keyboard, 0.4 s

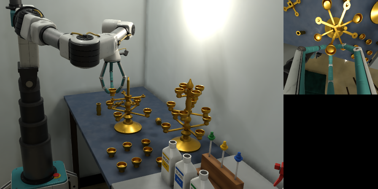R -128 508 1392, 0 100 0, 18 0 -98, 32, tips 0 -22 198, 19 11 199, -20 11 199. Base. Camera 719, 1 35 94, 100 -2 0

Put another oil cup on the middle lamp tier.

> d1 f15 s1 x13 thumb 0 -8 2 index 10 5 3 middle -10 6 4
